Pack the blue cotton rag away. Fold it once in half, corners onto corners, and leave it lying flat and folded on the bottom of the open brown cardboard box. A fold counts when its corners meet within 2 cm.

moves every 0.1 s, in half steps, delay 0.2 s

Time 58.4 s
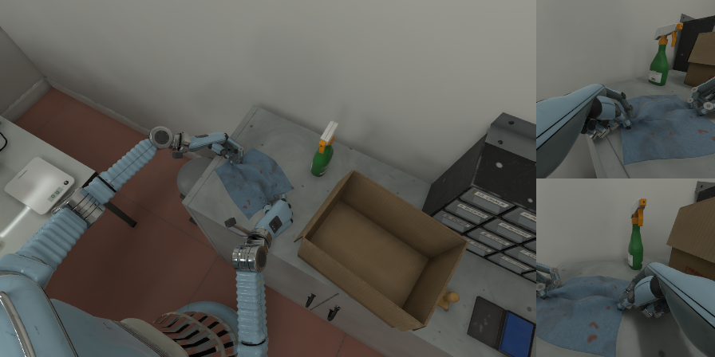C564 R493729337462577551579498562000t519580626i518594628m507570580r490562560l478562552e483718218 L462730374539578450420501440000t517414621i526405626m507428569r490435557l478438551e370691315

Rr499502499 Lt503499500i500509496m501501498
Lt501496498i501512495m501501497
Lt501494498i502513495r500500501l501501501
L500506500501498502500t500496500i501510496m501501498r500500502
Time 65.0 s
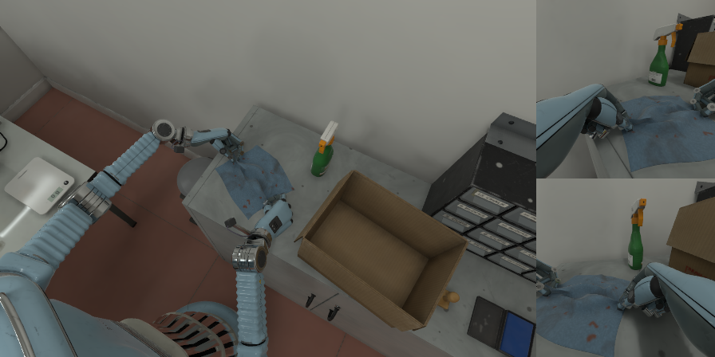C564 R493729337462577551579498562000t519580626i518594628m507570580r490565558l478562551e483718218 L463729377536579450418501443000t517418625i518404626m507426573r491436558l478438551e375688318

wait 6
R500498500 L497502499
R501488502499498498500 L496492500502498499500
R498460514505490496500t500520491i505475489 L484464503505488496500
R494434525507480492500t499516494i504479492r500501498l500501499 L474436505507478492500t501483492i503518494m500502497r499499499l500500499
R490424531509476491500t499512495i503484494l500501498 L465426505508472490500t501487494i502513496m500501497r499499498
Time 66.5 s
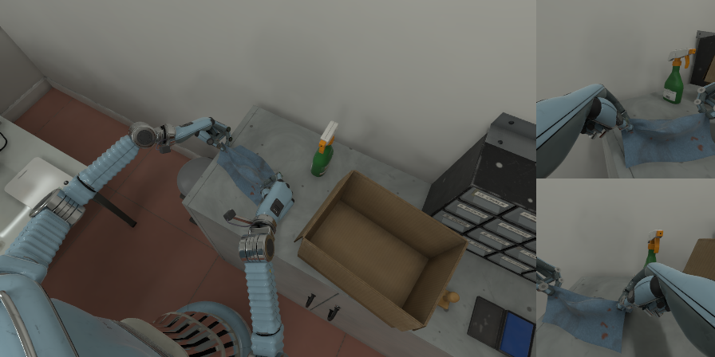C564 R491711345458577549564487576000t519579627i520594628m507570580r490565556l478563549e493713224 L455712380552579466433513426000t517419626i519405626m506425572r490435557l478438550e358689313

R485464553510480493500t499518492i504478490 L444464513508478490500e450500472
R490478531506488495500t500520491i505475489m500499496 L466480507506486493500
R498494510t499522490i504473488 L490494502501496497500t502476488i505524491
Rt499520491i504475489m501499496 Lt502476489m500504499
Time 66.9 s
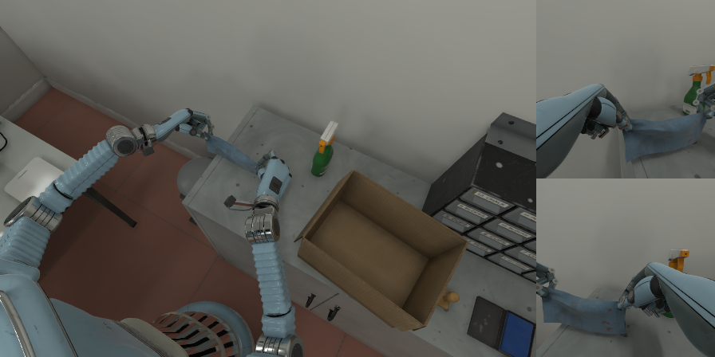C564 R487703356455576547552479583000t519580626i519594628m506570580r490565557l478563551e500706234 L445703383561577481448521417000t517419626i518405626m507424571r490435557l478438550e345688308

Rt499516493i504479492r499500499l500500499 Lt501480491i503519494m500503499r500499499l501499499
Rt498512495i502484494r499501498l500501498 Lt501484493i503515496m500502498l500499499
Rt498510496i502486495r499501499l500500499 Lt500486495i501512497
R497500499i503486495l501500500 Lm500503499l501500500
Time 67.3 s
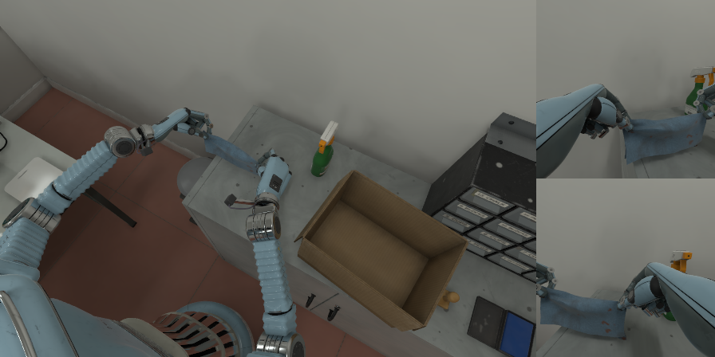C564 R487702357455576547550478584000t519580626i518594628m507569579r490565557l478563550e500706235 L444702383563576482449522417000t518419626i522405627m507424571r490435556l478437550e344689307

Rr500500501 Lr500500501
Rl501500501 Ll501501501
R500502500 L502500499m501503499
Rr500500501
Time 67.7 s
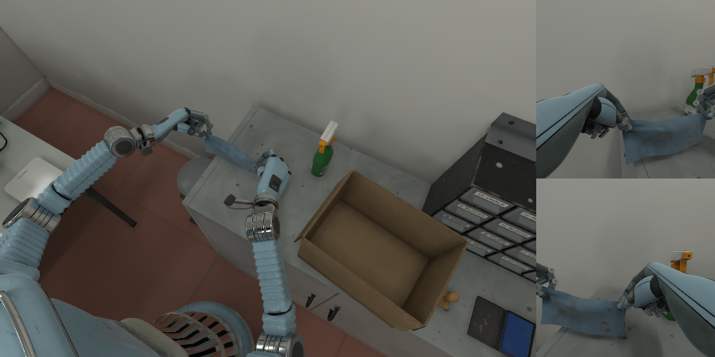C564 R487702357455576547550478584000t519579626i519594628m507569579r490565556l478563550e500706235 L444703383563576482449522417000t516419626i519405627m506424571r490435556l478437550e344689307

hold
hold
hold
hold
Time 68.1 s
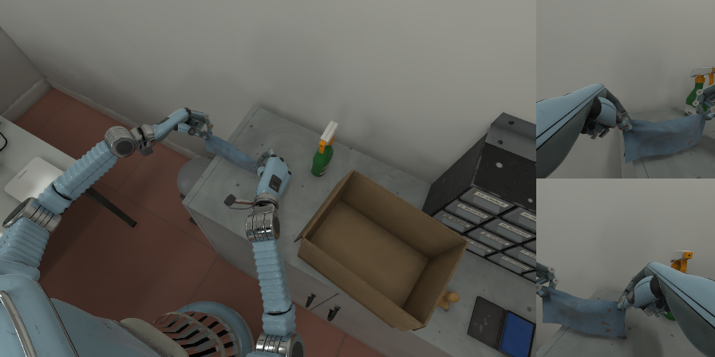C564 R487703357455576547550478584000t519579626i519594628m507569579r490565557l478563551e500706235 L444703383563576482449522417000t516419626i519405627m506425571r490435557l478438551e344689307

hold
hold
hold
hold
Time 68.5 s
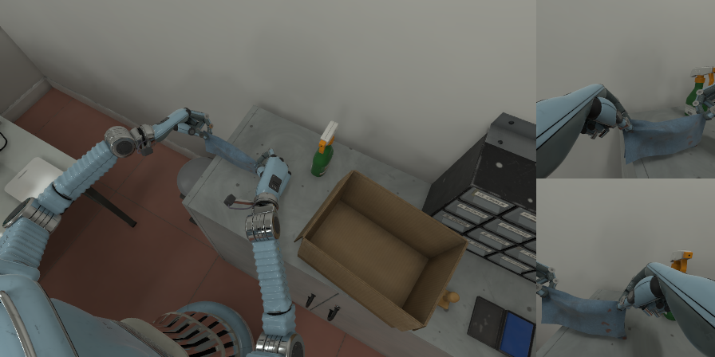C564 R487703357455576547550478584000t519579626i519594628m507569579r490565557l478563551e500706235 L444703383563576482449522417000t517419626i519405627m507425571r490435557l478438551e344689307

hold
hold
hold
hold
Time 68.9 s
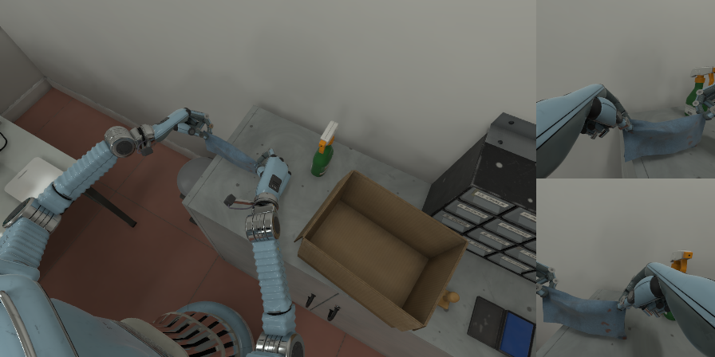C564 R487703357455576547550478584000t519579626i519594628m507569579r490565557l478563551e500706235 L444703383563576482449522417000t517419626i519405627m507425571r490435557l478438551e344689307

hold
hold
hold
hold
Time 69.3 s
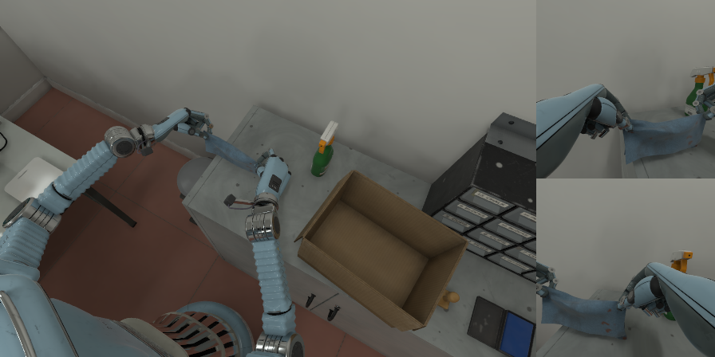C564 R487703357455576547550478584000t519579626i519594628m507569579r490565557l478563551e500706235 L444703383563576482449522417000t517419626i519405628m507425571r490435557l478438551e344689307

hold
hold
hold
hold
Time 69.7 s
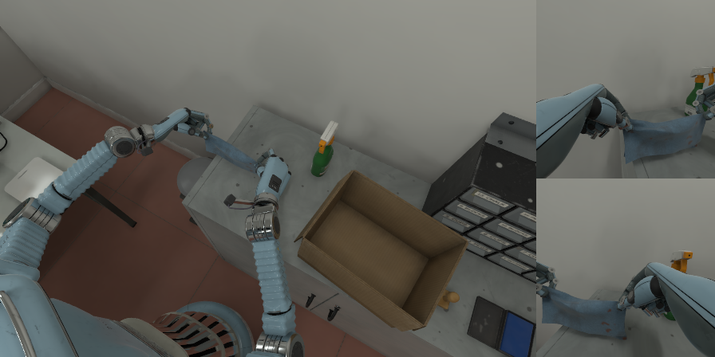C564 R487703357455576547550478584000t519579626i519594628m507569579r490565557l478563551e500706235 L444703383563576482449522417000t517419626i519405628m507425571r490435557l478438551e344689307

hold
hold
hold
hold
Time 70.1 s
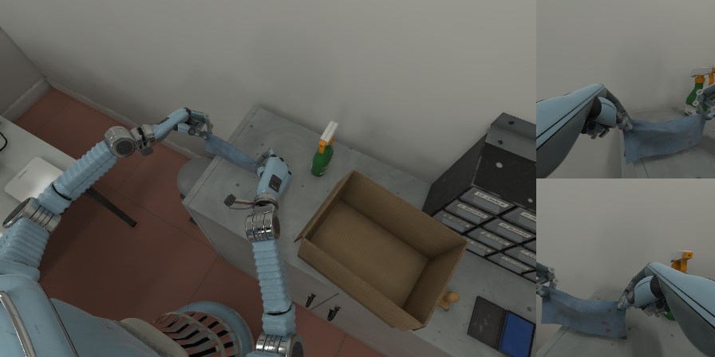C564 R487703357455576547550478584000t519579626i519594628m507569579r490565557l478563551e500706235 L444703383563576482449522417000t517419626i519405628m507425571r490435557l478438551e344689307

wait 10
R491516484 L491518484
R482534471502500499500 L480536472502500499500
R473542462504500498500 L476542463503500497500t501485494i502514495
R472544458504498498500e479528450 L474542459t500486495i501513496
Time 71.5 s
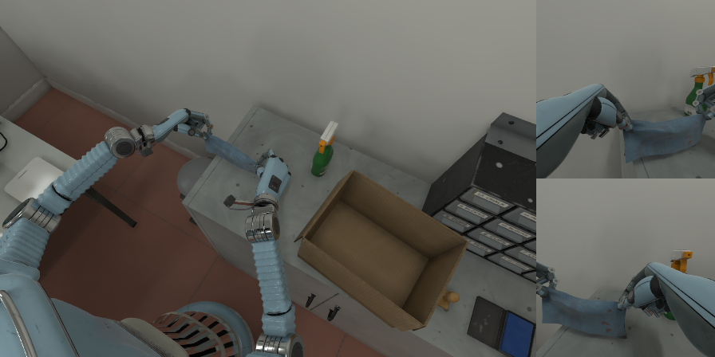C564 R486704356455576547550478584000t519579626i519594628m507569579r490565557l478563551e499707233 L443704382562576482449522417000t517419626i519405628m507425571r490435557l478438551e343689306

R474546457504498498500t498512496i502485495e478526448 L473544455502500499500t501485494i502514495
R473544455t498511496i501486495e471524447 L472544453504500498500t500486494i501513496
R470544454502500499500e467522447 L474544453t501484493i503516495m500503499
R473542455504500498500m500499496 L475542454t500486494i502513496
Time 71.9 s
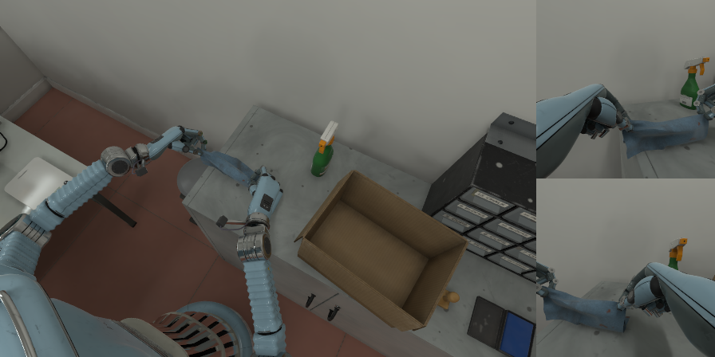C564 R481714347456575549550475583000t519579627i519594628m507569579r490565557l478563551e494713222 L437714373564575484450524417000t517419626i518405627m507425571r490435557l478438551e336694297

R474536457 L476536458502500499500
R474528459502500499500 L476528458
R475522461m501499496 L475522461502502499500
R480518465m501499497 L477518464t500487495
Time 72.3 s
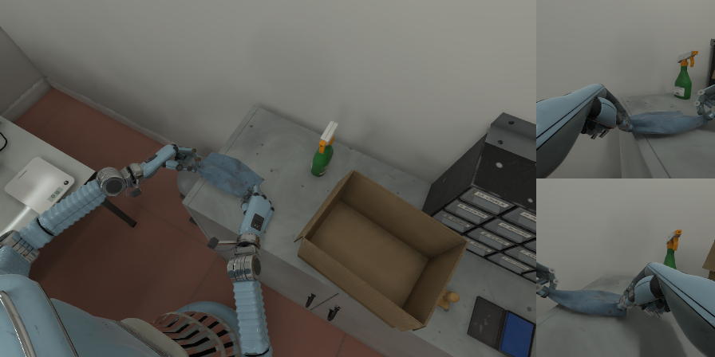C564 R474723337457575550550473583000t518579626i518594628m506570578r490565557l478563551e487718210 L432723363565575486451527417000t517419626i518404628m506426571r490435557l478438551e330696287

R488510479t498504498i501492497r500500502l501499503 L487510477t500492497i501508498m501503501r500500502l501500502
R497504493500500500500t499501499i500503499m501499501r500498508l501500504 Lt499504500i499498499m501502503r500502508l502501507
R500502500t498494500i499510499m501500502r500496510l502498510 Lt499507501i498491500m501504507r500504510l501501507
Rt497492501i498512500m501502502r500499510l501499505 Lt499508500i498490499r500502510l501501509
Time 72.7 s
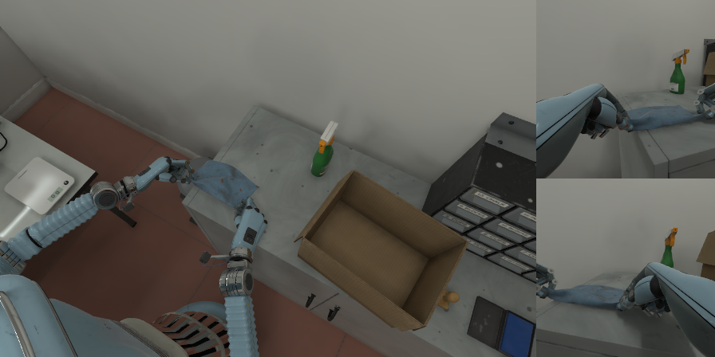C564 R470727330457575551550472582000t518579627i518594628m506569579r490565558l478563551e481720202 L427727356565575486450528418000t517419626i518405628m506426571r490435557l478438551e325695281

Rt496492500i498510500r500500506l501500503 Lt499507500i499491500m500501504r500500506
Rt497496500i499504500r500500503l501500502 Lt499503500i499497500r500498504l501501504
Ri500500499r500500502l501500502 Lm500500502r500499502l501500502
Ri500499500l500500502 L500500500i500501500
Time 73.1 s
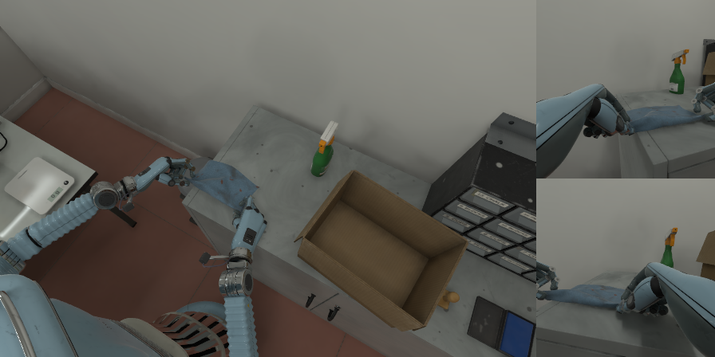C564 R470727330457575551550472582000t517573627i516606628m507569581r490563569l479561559e481720202 L427727356565575486450528418000t517427626i516395627m507429577r490438569l479439561e325695281

Rt500501500i500499500r500501501l500500502 Lm500501502r500500501
hold
L504500498498500501500t500502501i500495500m500501502
Rl501500501 L511498495492500510500t500505501i500493500
L516496492484500518500t500506500i500494500
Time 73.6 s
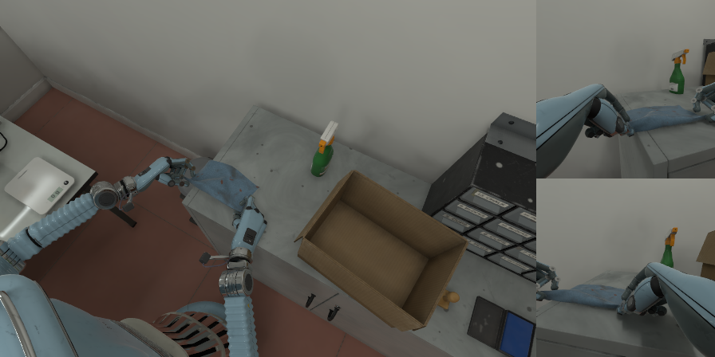C564 R470727330457575551550472582000t516572627i516606627m507569581r491563572l479561562e481720202 L427727356565575486450527418000t516428627i516394627m507430579r491437571l479439563e325695281

L519494493480498524500t500503499m500501501
L519494493479498527500t500503500
L518494496481498526500t500502499
L517496494480498524500t500497498m500502500
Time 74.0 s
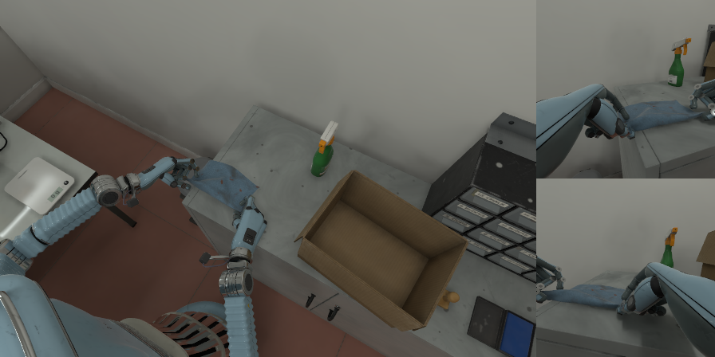C564 R470727330457575551550472582000t516572627i516606627m507569581r491563572l479561563e481720202 L430727354555580477448512416008t516434628i516388627m507431581r491437571l479439563e329697283

L508496488483500521500
L499498483485502516500
L493498481488502512500
L493498481490502511500
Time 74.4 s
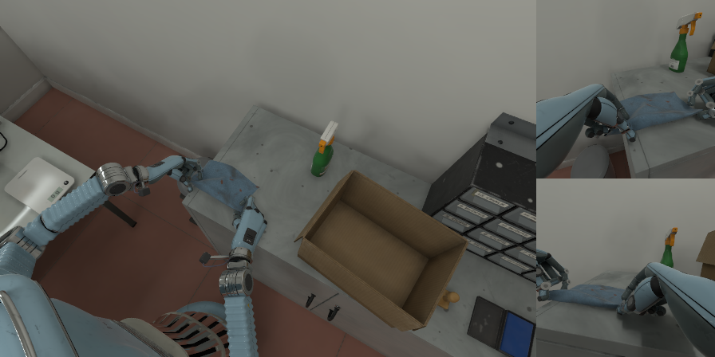C564 R470727330457575551550472582000t516572627i516606627m507569581r491563572l479561563e481720202 L433726352541585466449490415012t517437627i516388627m507429582r491437571l479439563e334696291

L493502481493500508500
L492502482
L490502483
L490504483
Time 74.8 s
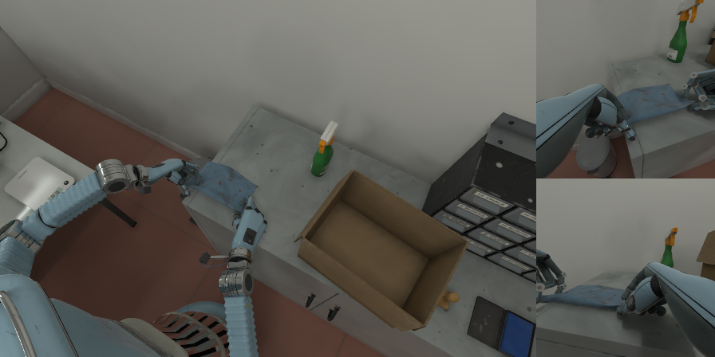C564 R470727330457575551550472582000t516572627i516606627m507569581r491563572l479561563e481720202 L431726348534585459450480416011t517436627i516388627m507430582r491437571l479439563e333694294

L492502482
L492502484
L495502489
hold
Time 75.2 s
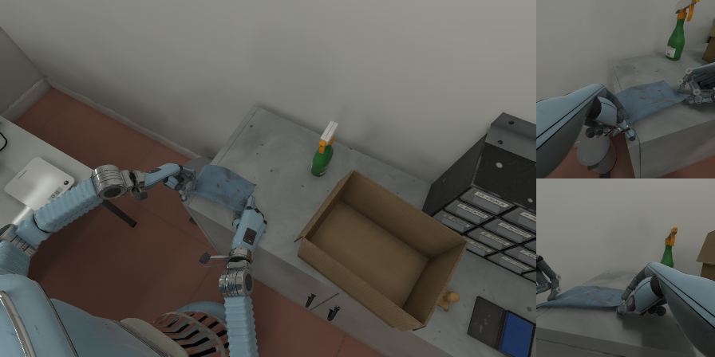C564 R470727330457575551550472582000t516572627i516606627m507569581r491563572l479561563e481720202 L429727344534585459450479416011t517436627i516388627m507430582r491437571l479439563e331694291

hold
hold
hold
R498500501486500502500t500498501i500502500 L499498498t499501500i500497500
R495500503470502507500t500498502i500505500 L497498497t499504500i500494500
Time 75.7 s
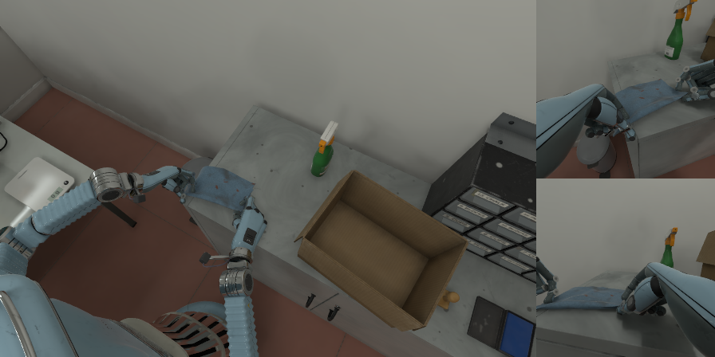C564 R470727330457575551550472582000t516572627i516606627m507569581r491563572l479561563e481720202 L428727343534585459450479416011t517436627i516388627m507430582r491437571l479439563e330694289

R493496503465502510500t500494500 L496500495i500495500
R490498502464500508500t500498499e527488558 L497500493t499505500i500494500
R492502502466500507500t499492499i500503500e526486556 L497500495
R497508499468500508500t499495500e518488549 L500502496t499505500i500495500
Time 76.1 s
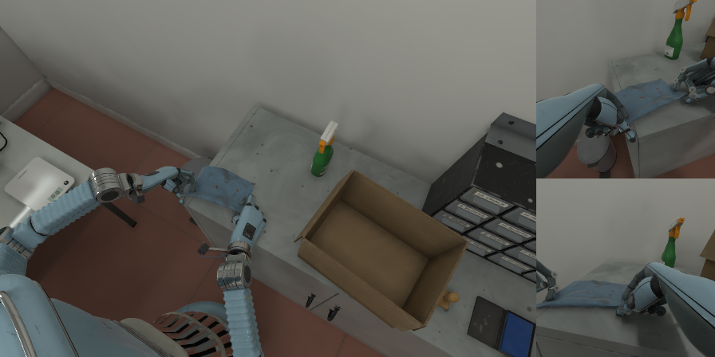C564 R469727330454581538552489585005t517569628i516610627m507570581r491563572l479561563e484719209 L427727342534585459450479416016t517439627i516383627m507430582r491437571l479439563e329694289

R504504494480498505500t500493499i500505500 L507502497i500496500
R510500489491498500500t501503498 L515502500t499506500i500494500
R516500488496498500500t500500499i500507500 L521502502502500499500i500493500
R517500490496498500500t500497500i500510500 L523502503502498499500t499506500i499492500
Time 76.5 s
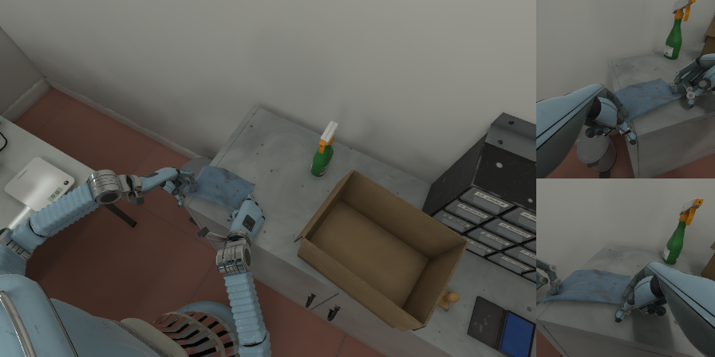C564 R468728329450584520551510585016t516559628i516613627m507571582r491563572l479561563e488716219 L428727341534585459450480416022t517443628i517379627m507431582r491437571l479439563e329694288

R516500488t499496500i500510500 L523502503502498499500t499505500i499492500
R516500488497498499500t499495500i499510500 L523502503t499506500i499491500
R516502488497498499500i499508500 L522502501502500499500t500506500i500491500
R515500489497498499500t499494500i499508500 L521500502502498499500t500506500i500491500
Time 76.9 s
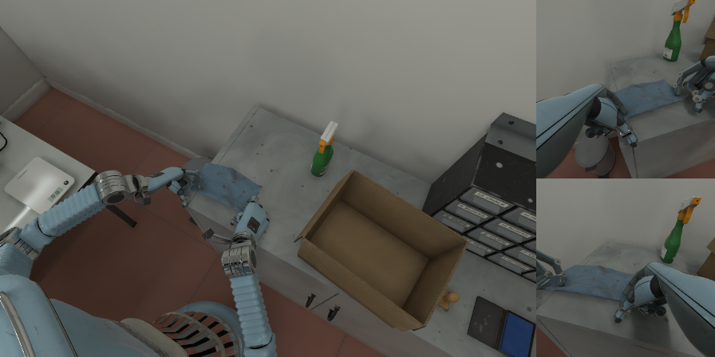C564 R471728326450585517550512586023t517557628i517622627m507570582r491563572l479561563e491715218 L432727342535585461450482415030t517448628i516372627m507432582r491437571l479439563e333696290

R509488491497498499500i499506500 L513490499502496499500t500505500
R505476496497498499500t499493500i499507500 L505478497504496498500t499506499i500493500
R503470505502498499500i500502500 L502472504505498497500i500499500
R505474511505498497500t499494500 L501476513506500495500t499506499i500499500
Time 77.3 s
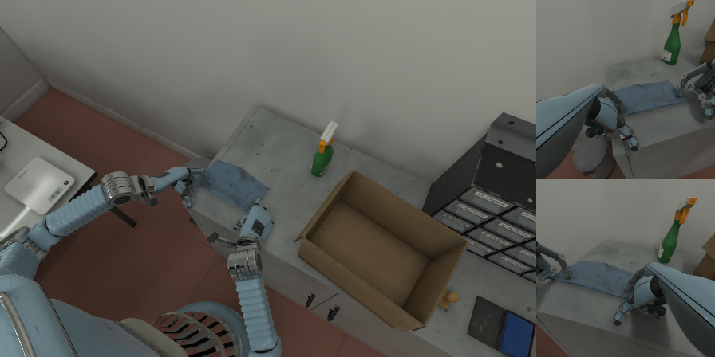C564 R474727324451586515549513586032t517552628i516632627m507569582r491563572l479561563e494714216 L436726342536585463452483414042t517455628i516361627m507431582r491437571l479439563e336698291

R508486512507500497500 L503486516i500501500
R509496514505500497500t500494500i501501501 L504496518504500498500t500507499i500498500
R507502515 L504500518505500497500
R507502515504500498500t500494499i500504500 L503504516t500506499i500496500
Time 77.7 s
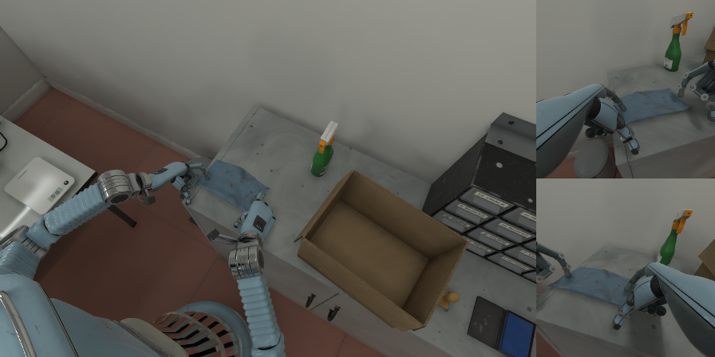C564 R476722326452586517548510587039t516546628i516634627m507569582r491563572l479561563e495713218 L437721345539586466452488413048t516459627i516359627m507431582r491437571l479439563e336698292

R508502512 L503502516504500498500t500505500
R508502512504500498500t500495499i500505499 L506502517504500498500i500496500
R509500514504500498500i500504500 L506502517504500498500t500504502i500496500
R509502514503500497500t500494499i500505500 L504502518504500498500t500505500i500495500
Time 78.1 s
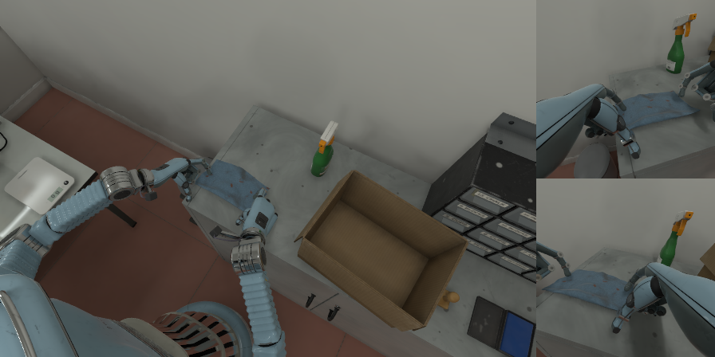C564 R477722329453586518548508587046t516541627i516637627m507569582r491563572l479561563e496713220 L437722349540586469451491413055t516465627i516356627m507431582r491437571l479439563e337698293

R508502512t500495499 L503502516504500498500t500507499i500496500
R508502512504500498500t500495500i500504500 L505502515503498497500i500496500
R509502514t500495502i500504500 L506504517503498497500t500505499i500496500
R509502514504502498500i500505500 L504502518505500497500
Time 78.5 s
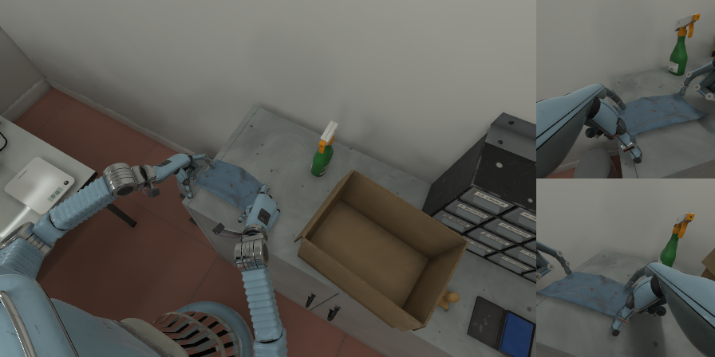C564 R479723332454587520548505588053t516536627i516643627m507569582r491563572l479561563e496713221 L439722353541587471451494413064t516471627i516350627m507431582r491437571l479439563e339698294

R509502514504502498500t500493499i500504500 L504502518t500504499i500497500
R508502512504500498500t500493498i500505500 L506502517504500498500
R509502514504500498500t500491498i500507500 L507502521504500498500
R508502512504500498500 L506504522504500498500
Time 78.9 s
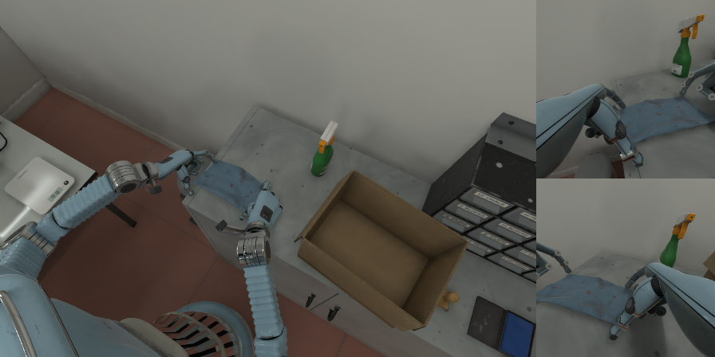C564 R481723335455587523549502587061t516531629i516648627m507569581r491563572l479561563e496712222 L440723357542587473451497413071t516476627i516346627m507431582r491437571l479439563e340698295

R503500507 L504502514
hold
hold
hold
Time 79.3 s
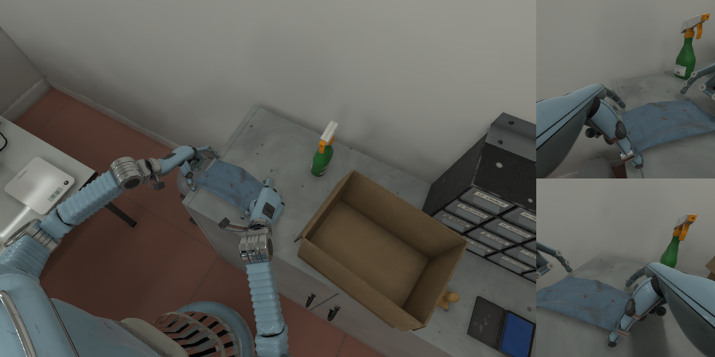C564 R482724338456587524548500588073t516523627i516655627m507569581r491563572l479561563e496712223 L441724361544587475451499413073t516477626i516345627m507431582r491437571l479439563e342698296

hold
hold
hold
hold
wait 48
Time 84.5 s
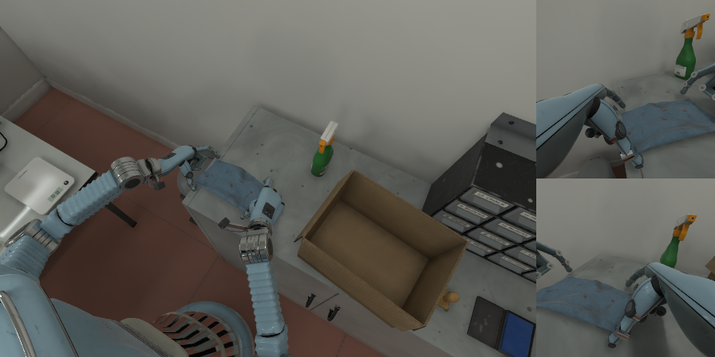C564 R482724338456586524548500588074t516522627i516655627m507569581r491563572l479561563e496712223 L441724361544587475451500413073t516477626i516345627m507431582r491437571l479439563e342698296

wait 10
R506506508t500503500i500497500 L506506513500508500500i500502501
R511512515 L509512524500514500500t500499500i500501500
R509518511i500498500 L507516519500510500500
R503520503 L501520506
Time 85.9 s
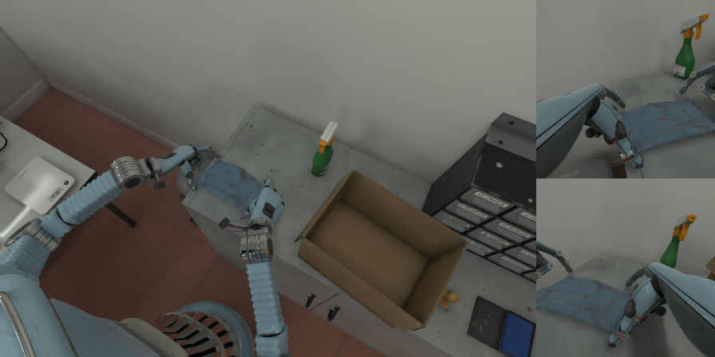C564 R483724338456587524548500588073t516523627i516654627m507569581r491563572l479561563e496712224 L441724362543587474449500414072t516477626i516345627m507431582r491437571l479439563e342697297

R498518496500500500500 L499518498
R499516498t500503500i500497500 L499516498t500498500i500501500
R499510498t500503501i500494502m500499499r500500499l501500499 L499508498t500497501i500506502m500500499r500500499l501500499
R497504495t500511502i500484504m500499496r500500496l501500497 L498504496t500496500i500505500m500499500r500501500l501500500
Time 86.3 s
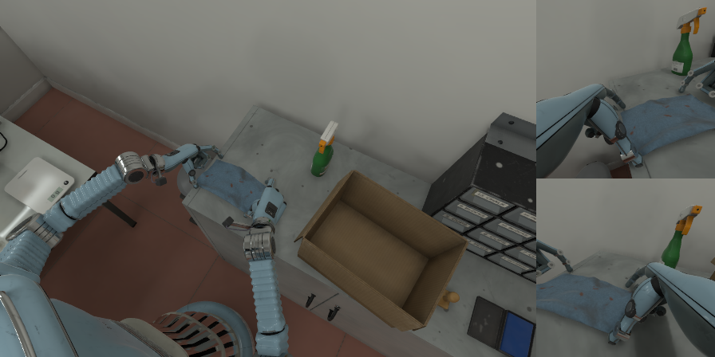C564 R484728340456587524548500588069t516525627i516652627m507569581r491563572l479561563e496712223 L442728365542587472445500416071t516476627i516346627m507431582r491437571l479439563e343697299

R497504493t500519502i501473505 L497504495t500496501i500506502m500500499l501500499
R495506494t500522501i501468504m500499496r500500496l501500496 L497504493t500488502i500517505m500501497r500500497l500500497
R497510493t500519499i501474500m500499496r500500496l501500497 L497504493t500479502i501530505m500501496r500501496l501500496
R497512493496500502500t499510502i500485498m500499496l501500497 L495506494t500477500i501534503m500501496
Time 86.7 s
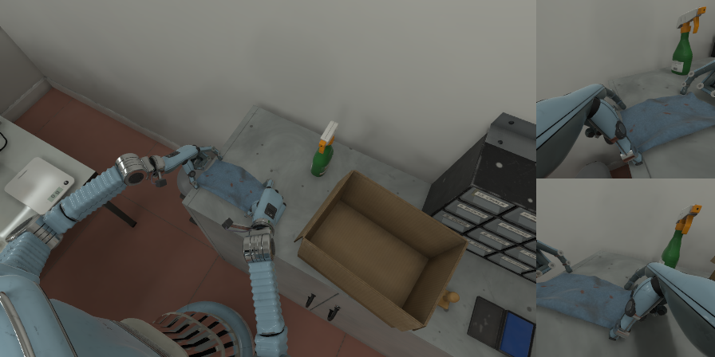C564 R483728339456586525548499588054t517534628i517640630m507568578r491563569l480561560e495712223 L442729364542587473445500416066t516473627i516350627m507431581r491437571l480439563e343697299

R496512491t499506501i500494497m500499496r499500496l500500497 L496510491t500482498i501527500m500501496r500500496l501500496
R495512494t499505500m500500497 L496512491t500490502i501516498m500501496r500500496
R495510494t498499498i499506499m500500501r499500500l501500500 Lt500493502i500508497m500501496l501500497
Rt499492498i499516500m500500503r500500503l501499504 L497510493t500494500i500502497m500501496r499500496l500500497
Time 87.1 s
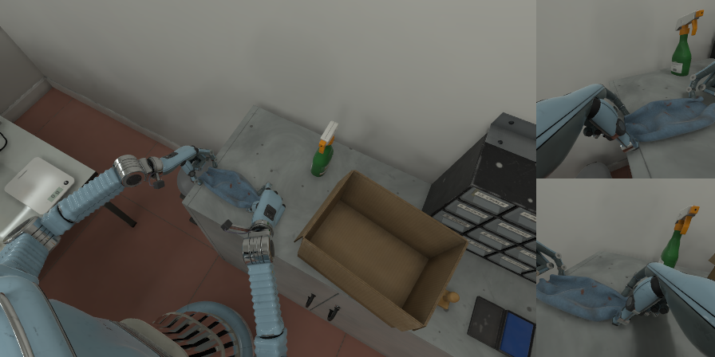C564 R483728338456586524548500588022t518553631i518615630m507567574r491563565l480561556e495713222 L441728363543587474446501416027t517450628i517381631m507432576r491438567l480439558e342697297

Rt499486498i498522499m500502505r500498505l501499506 Lt499499498i499494498m500500496r499500496l500500497
Rt499488498i498522499m500498507r500499504l500501504 L498508496t498495499i499511498m500500496l500500497
Ri499517498m500499506r500500503l500500502 Lt499479496i500514499m500500496r500499497l500499497
R500506500i499511498m500499505l501500502 Lt499480496i500513499
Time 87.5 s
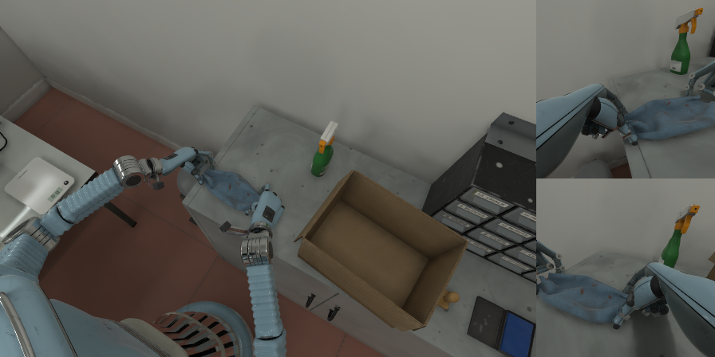C564 R482729337456586524548500588037t517545628i517628628m507569574r491562567l479560559e495713221 L441729362542587472445500416019t518444629i518387628m507431572r491438562l479439554e341697297

Rt500499500r500501502l501500502 Lt499485497i500503500m501502498r499498499l501499500
Rr500501501 Lt498494498m501503502r499498502l501500502
Rt500501500i500501501 Lt498497499i499498500m501504504r499499504l501501504
Rt500503500i500494502m500500499r500501499l501500499 Li500498501m501503505r500500505l501501504
